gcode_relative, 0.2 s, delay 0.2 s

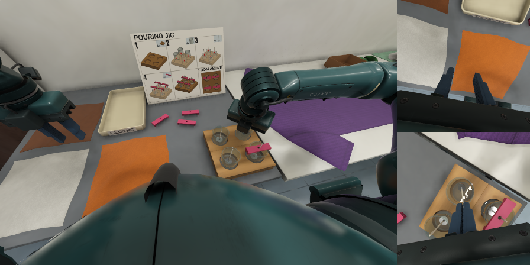R 355 -225 99, 24 -23 -94, -69 -72 0, 2. L 381 280 162, 0 0 -100, 0 -100 0, 39. Base. Head -12 52. Camera 103 -15 446, 61 -12 -78, -20 -98 0

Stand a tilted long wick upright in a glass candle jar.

T1 G91 G1 X4.2 Y-3.4 Z3.4 A3.4 B3.8 C0.1 S3.7
